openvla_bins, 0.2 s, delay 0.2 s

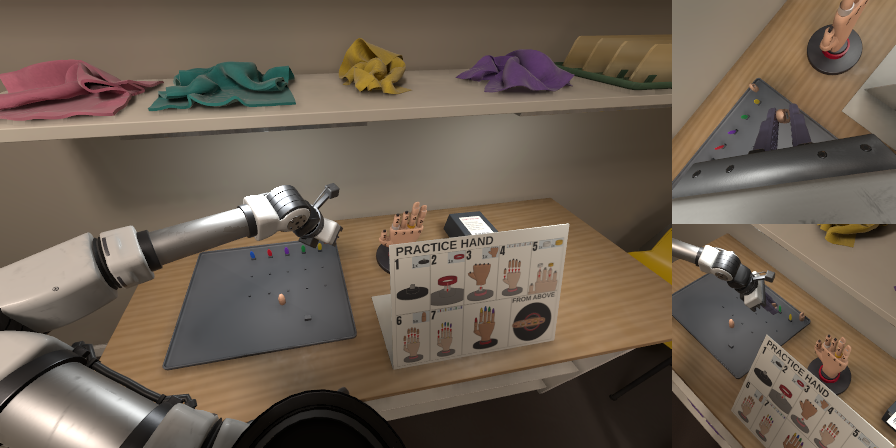R -18 31 633, 31 26 92, 86 34 -38, 17. Base. Camera 630, 0 -74 -67

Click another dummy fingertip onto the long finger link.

162 110 128 127 170 166 0 128 128 128
